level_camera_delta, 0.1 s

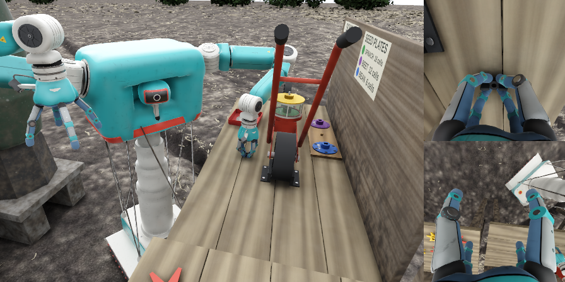R -333 285 563, 0 100 -1, 78 0 63, 126, tips 0 -73 123, 72 0 123, 0 72 123, -72 0 123. L 150 570 951, 1 100 0, -89 1 -46, 14, tips 0 13 123, 13 0 123, 0 -15 123, -14 0 123. Base. Camera 1302, 1 47 88, 100 -1 0

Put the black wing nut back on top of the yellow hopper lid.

R500500500 L499498500500500500486t500489493i483500491m500518490r516500492 B500500500
